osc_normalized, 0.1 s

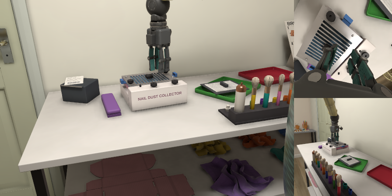R 764 -14 137, 0 0 -100, -99 -13 0, 42. Base. Camera -50 513 387, 81 -46 -37, -51 -86 -4

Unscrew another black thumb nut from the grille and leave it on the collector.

[0.056, -0.066, -0.002, 0.001, -0.004, -0.285, 0.25, 0.000, 0.000, 0.000]
